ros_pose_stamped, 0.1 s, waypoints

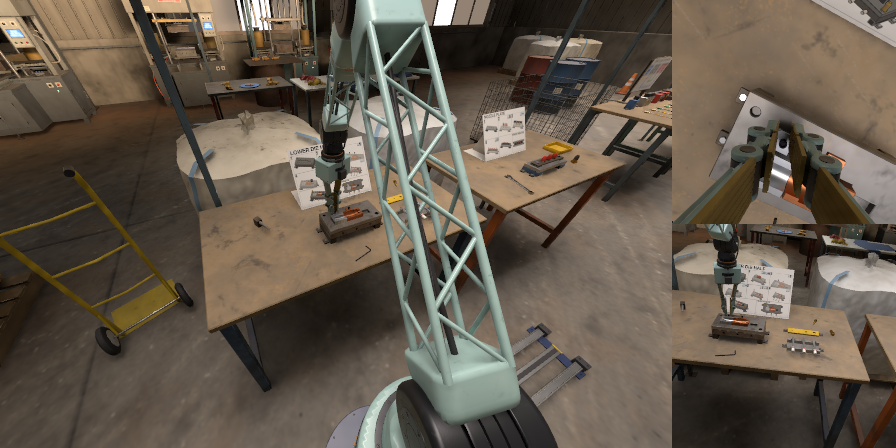R 828 -178 117, 0 0 -100, 33 -94 0, 14. Base. Camera 56 174 775, 67 -32 -67, -43 -90 0
pose: {position: {x: 0.8284, y: -0.1778, z: 0.1173}, orientation: {x: -0.986, y: -0.168, z: -0.001, w: 0.001}}
gripper: {position: 0.0145}
base: {forward: 0.0000, left: 0.0000, turn_left: 0.000}

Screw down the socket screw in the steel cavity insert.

pose: {position: {x: 0.8270, y: -0.1760, z: 0.1173}, orientation: {x: -0.964, y: -0.266, z: -0.001, w: 0.001}}
